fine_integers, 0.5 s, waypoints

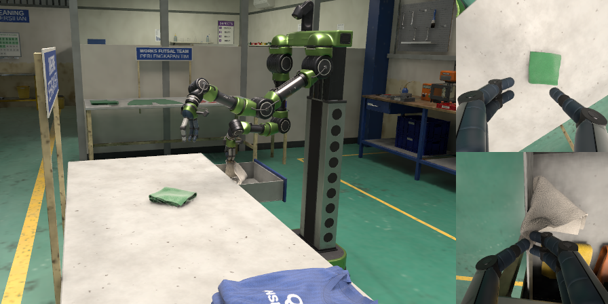R 397 -214 775, 1 -9 -100, -10 99 -9, 0, tips 0 -12 144, 12 5 147, -12 1 145. L 796 396 1052, 11 12 -99, 64 75 16, 56, tips 0 37 145, 12 -36 147, -12 -36 147. Base. Camera 1231 2202 1441, -31 -92 -23, -95 32 1
39668,-21354,77472,-1522,31289,-1475,0,0,-1198,14403,1152,473,14661,-1151,94,14516,79587,39634,105238,10563,28882,2306,5623,0,3705,14514,1151,-3633,14669,-1152,-3624,14655,0,0,0

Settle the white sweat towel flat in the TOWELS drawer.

40197,-19300,75065,-1588,31205,-2027,27,0,1159,13127,1151,-1472,13593,-1151,-1524,13606,79562,39665,105245,10564,28884,2306,5675,0,3770,14520,1151,-3625,14676,-1151,-3617,14662,-11,-3,1
